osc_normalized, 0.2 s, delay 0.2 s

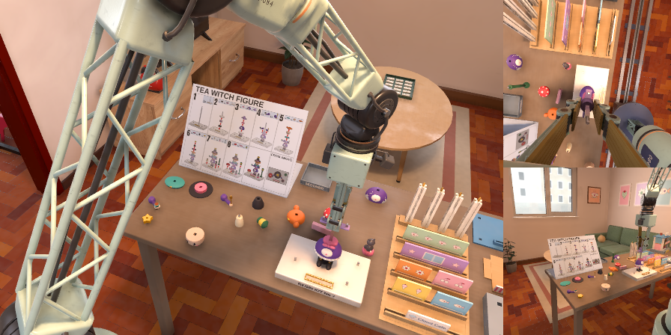R 568 -384 221, 0 0 -100, -100 1 0, 32. Camera -125 -415 956, 70 27 -66, 38 -92 3

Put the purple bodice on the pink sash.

[0.001, -0.001, -0.089, 0.000, 0.000, 0.000, 0.70]
